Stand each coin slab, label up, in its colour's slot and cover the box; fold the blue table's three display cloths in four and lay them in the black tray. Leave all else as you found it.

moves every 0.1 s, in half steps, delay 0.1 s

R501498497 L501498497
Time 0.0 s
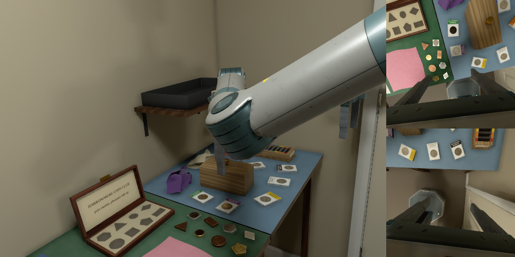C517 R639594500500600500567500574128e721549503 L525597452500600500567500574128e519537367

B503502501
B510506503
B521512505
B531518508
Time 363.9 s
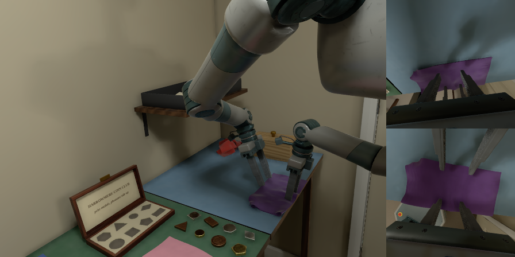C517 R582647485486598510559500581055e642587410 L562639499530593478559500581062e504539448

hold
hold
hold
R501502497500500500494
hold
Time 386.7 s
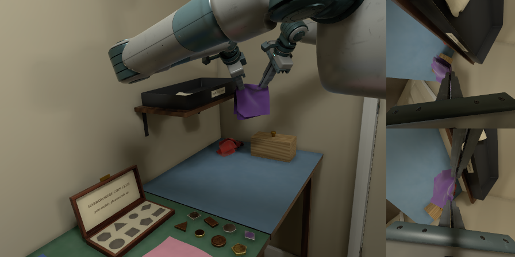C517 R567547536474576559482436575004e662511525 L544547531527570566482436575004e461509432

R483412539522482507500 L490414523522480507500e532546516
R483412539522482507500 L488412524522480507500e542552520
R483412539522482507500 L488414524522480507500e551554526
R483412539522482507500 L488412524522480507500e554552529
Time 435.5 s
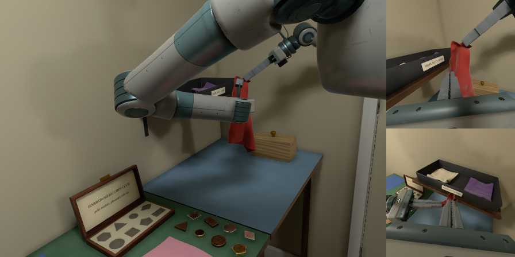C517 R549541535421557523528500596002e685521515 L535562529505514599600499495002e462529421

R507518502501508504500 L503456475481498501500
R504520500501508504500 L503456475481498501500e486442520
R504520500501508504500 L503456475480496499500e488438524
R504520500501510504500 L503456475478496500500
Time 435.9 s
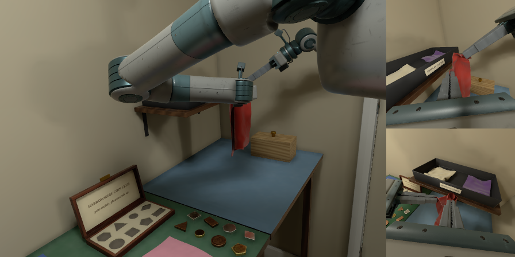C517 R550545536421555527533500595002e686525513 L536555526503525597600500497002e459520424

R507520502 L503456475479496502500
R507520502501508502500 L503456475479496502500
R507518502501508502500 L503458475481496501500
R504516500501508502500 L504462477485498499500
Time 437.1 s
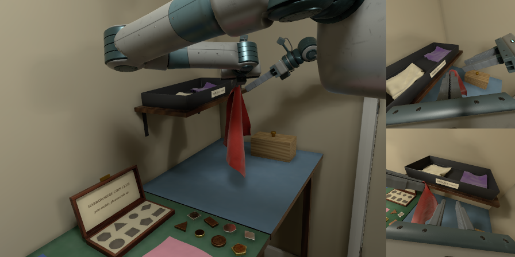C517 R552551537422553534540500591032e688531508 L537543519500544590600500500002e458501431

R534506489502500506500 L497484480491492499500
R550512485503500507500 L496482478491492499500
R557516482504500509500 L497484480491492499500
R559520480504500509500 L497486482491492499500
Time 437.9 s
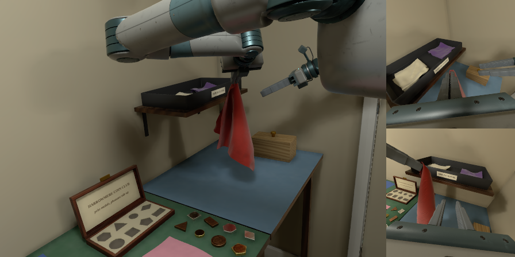C517 R568558533418544536540500591032e706531497 L535539515493552585600500508002e459496433

R522568472507498519500 L496492489496494500500
R515574473508498521500 L496492489497494499500
R513578472508498521500 L494492490497494499500
R514578471509498518500 L496494489497496499500
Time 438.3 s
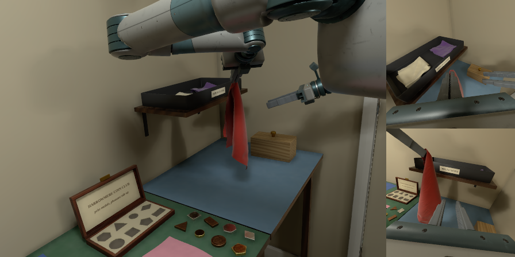C517 R571569529413533537539501592032e712539485 L535538513490554583599500511002e460495435

R514578469509498518500 L496494491496496500500
R514578469509498518500 L496494491496496500500e502484506
R513576472507498519500 L496494491496494500500
R512566476506500515500 L496496491
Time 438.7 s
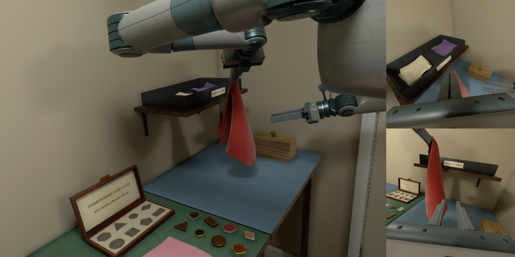C517 R574583524409521537537500593032e712551469 L534537512489556582599500514002e460493436

R509550479505500513500 L497496493
R505530485 L498496494500498500500
hold
hold
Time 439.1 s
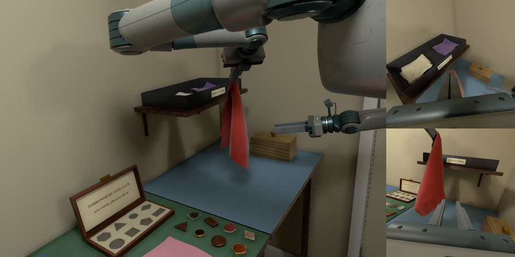C517 R575591521408513537537500593032e710559458 L534537511487557581599500515002e460492436

hold
hold
hold
hold
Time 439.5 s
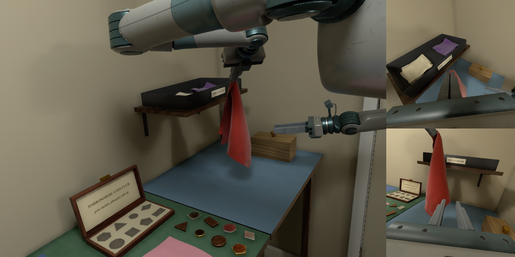C517 R575592521408513537537500593032e710559458 L534537511487557581599500516002e461492437

hold
hold
hold
hold
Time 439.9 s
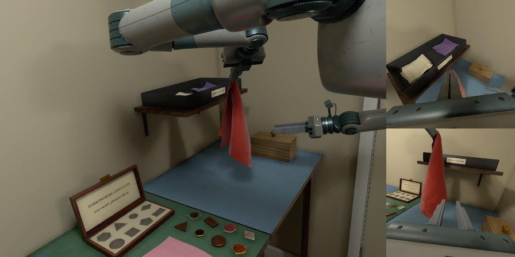C517 R575592521408513537537501593032e710559458 L534537511487557581599500516002e461492437

hold
hold
hold
hold
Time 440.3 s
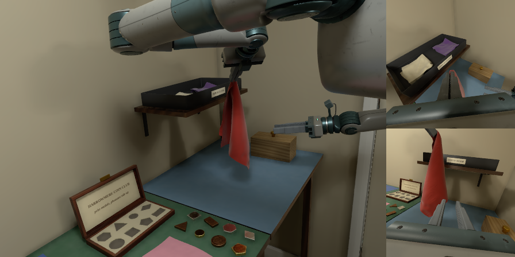C517 R575592521408513537537501593032e710559458 L534537511487557581599500516002e461492437

R499498498
hold
hold
hold
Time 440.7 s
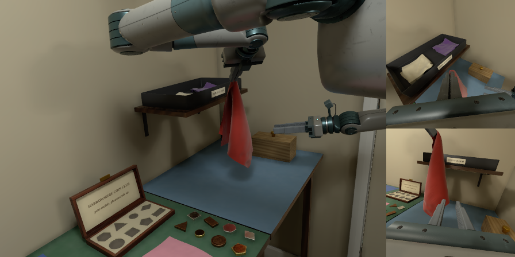C517 R575592521408513537537501593032e710559458 L534537511487557581599500516002e461492437

hold
hold
hold
hold
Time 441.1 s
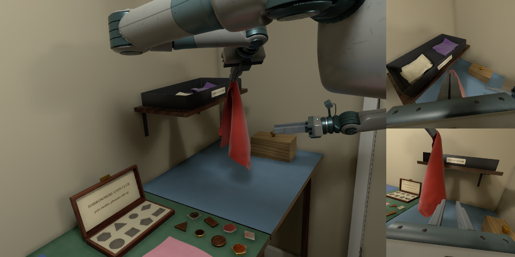C517 R575592521408513537537501593032e710559458 L534537511487557581599500516002e461492437

hold
hold
hold
hold
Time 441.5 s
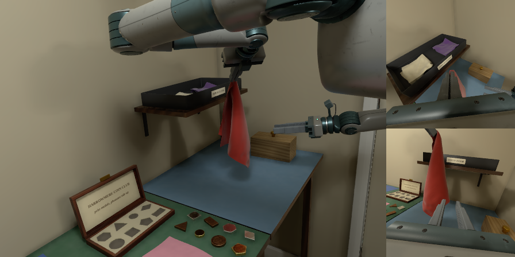C517 R575592521408513537537500593032e710559458 L534537511487557581599500516002e461492437

hold
hold
hold
hold
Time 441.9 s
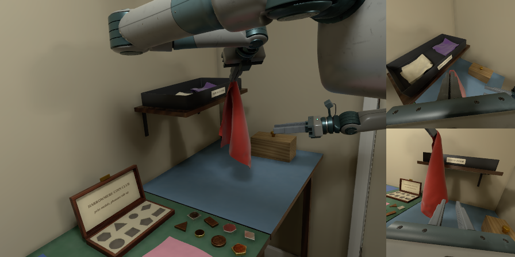C517 R575592521408513537537501593032e710559458 L534537511487557581599500516002e461492437

hold
hold
hold
hold
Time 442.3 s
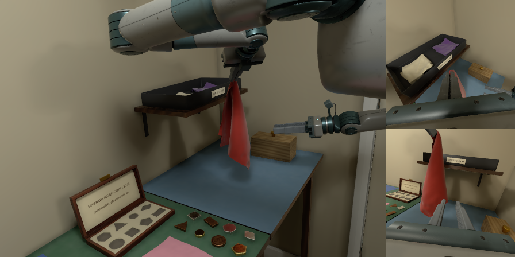C517 R575592521408513537537501593032e710559458 L534537511487557581599500516002e461492437

hold
hold
hold
hold
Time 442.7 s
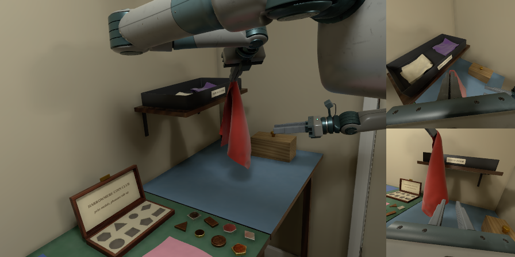C517 R575592521408513537537501593032e710559458 L534537511487557581599500516002e461492437

hold
hold
hold
hold
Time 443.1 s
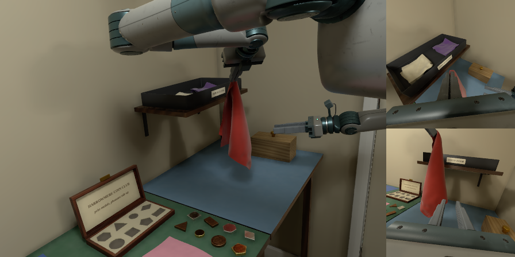C517 R575592521408513537537501593032e710559458 L534537511487557581599500516002e461492437

hold
hold
hold
hold
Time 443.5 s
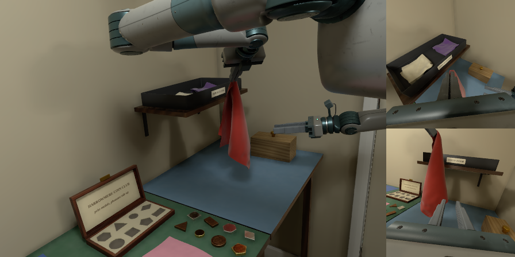C517 R575592521408513537537501593032e710559458 L534537511487557581599500516002e461492437

hold
hold
hold
hold
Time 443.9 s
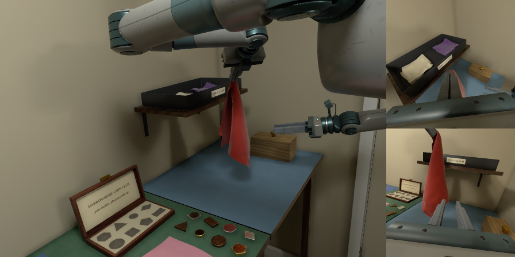C517 R575592521408513537537501593032e710559458 L534537511487557581599500516002e461492437

hold
hold
hold
hold
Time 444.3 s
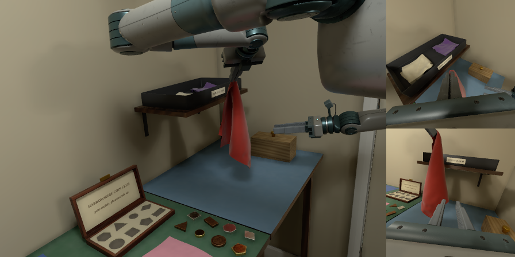C517 R575592521408513537537501593032e710559458 L534537511487557581599500516002e461492437

hold
hold
hold
hold
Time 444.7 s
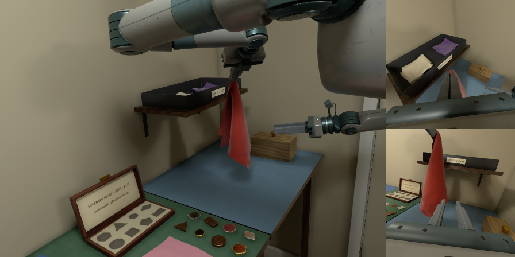C517 R575592521408513537537501593032e710559458 L534537511487557581599500516002e461492437

hold
hold
hold
hold
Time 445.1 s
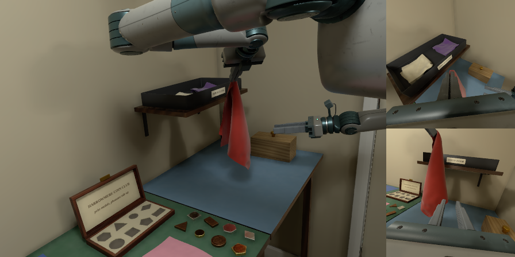C517 R575592521408513537537501593032e710559458 L534537511487557581599500516002e461492437

hold
L499498496497504503500
L499498496495508508500
L498498494491516514500
L500500494486520518500
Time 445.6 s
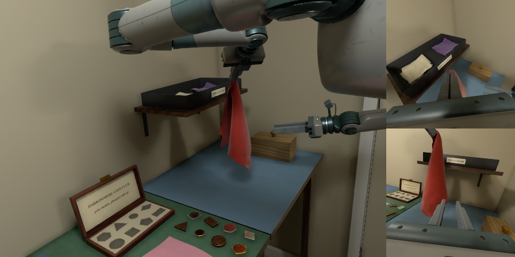C517 R575592521408513537537501593032e710559458 L534537511488558580599502514002e460491436

L500500494483524522500
L498500494483526524500
L497500493483526524500
L497498493483526524500e499448498
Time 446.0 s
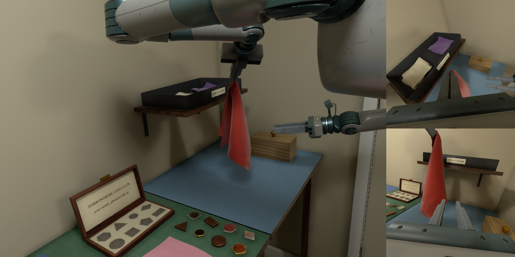C517 R575592521408513537537500593032e710559458 L534537511491564577599515500002e459484436

L497498493481526524500e503444501
L498498494481526524500e503444501
L498500494483526522500
L497500493483524522500
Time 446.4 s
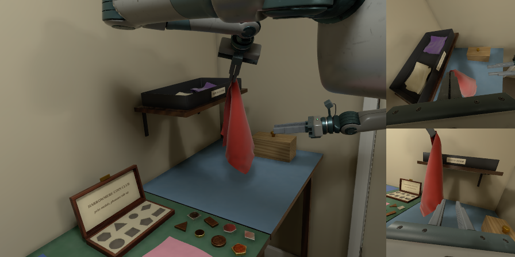C517 R575592521408513537537500593032e710559458 L534537510492570571594528483002e459475436

L497498493483524524500
L497498493483526524500
L497498493483526524500
L497500493483526524500e516456509
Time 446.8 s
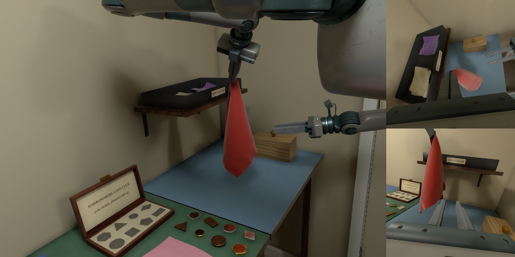C517 R575592521408513537537501593032e710560458 L533537510493576565586538466002e461468436

L497500493483526524500e516456509
L498498494485528523500e513460506
L498500494486530520500
L498498494490532519500
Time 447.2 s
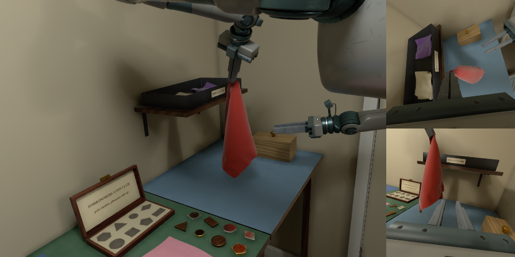C517 R575592521408513537537501593032e710559458 L533538509491580559573545449002e463460438

L498500494490532519500
L496498495492532518500
L498498494492532518500
L498498494492532518500
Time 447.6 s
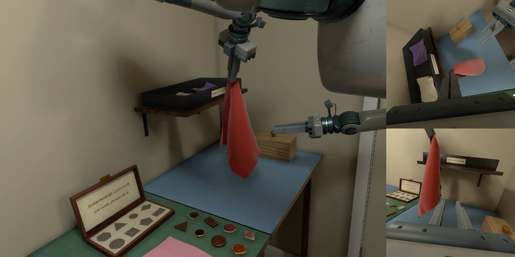C517 R575592521408513537537500593032e710559458 L532538509493583555557549434002e464456437

L500498494490532519500e507468497
L498498494490532519500
L498498494490534519500
L498498494492534518500
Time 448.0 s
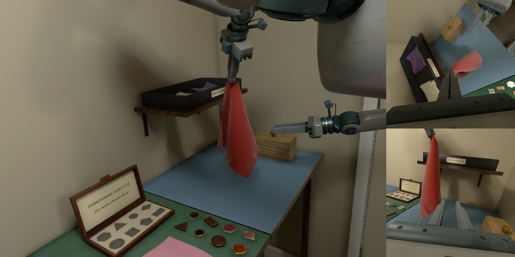C517 R575592521408513537537501593032e710559458 L532538508494585552537550422002e465451437

L498498494492532518500
L497498493492532518500
L498498494490532519500
L498498494490532519500
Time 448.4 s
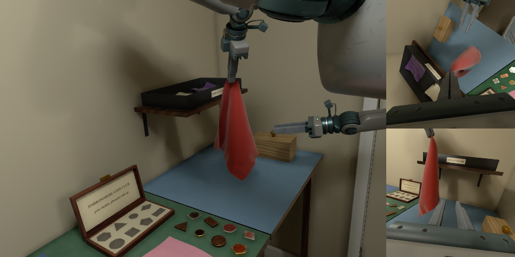C517 R575592521408513537537501593032e710559458 L532538508494587549515549414002e467447437

L498498494490532519500
L497498493492532518500
L497500493491534516500
L498500494493534516500e511482502
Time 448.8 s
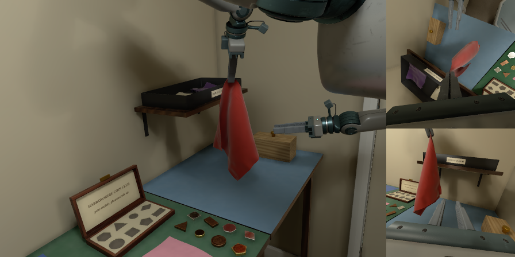C517 R575592521408513537537501593032e710559458 L532538508493589545493545411002e469444437

L496498495493534516500
L496496495496534517500
L498498494495536515500
L499498496495536515500
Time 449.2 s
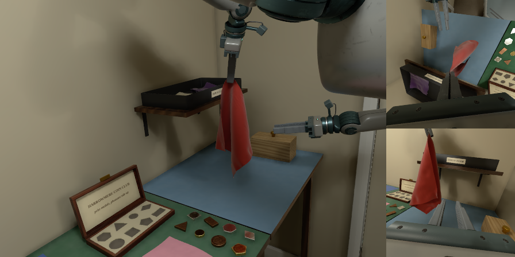C517 R575592521408513537537501593032e710559458 L531538507494590543471539413002e471441437

L499498496495536515500
L498498494495534515500
L498498494495534515500
L500498494495536515500
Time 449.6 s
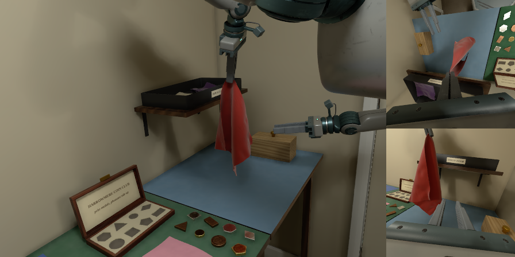C517 R575592521408513537537501593032e710559458 L531538507495591541450533420002e471439437

L500498494496536517500
L498498494496536517500
L498498494495534515500
L498498494495534515500e506488500
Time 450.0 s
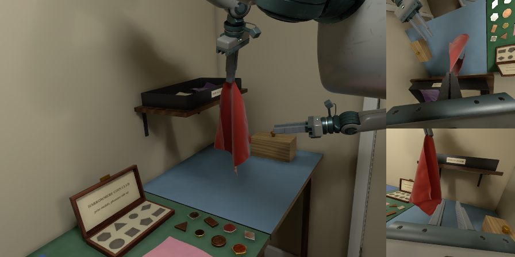C517 R575592521408513537537501593032e710559458 L531538507494592540431525432002e472437437

L498498494495536515500
L496498495497536514500
L496498495495536515500
L498498494495534515500
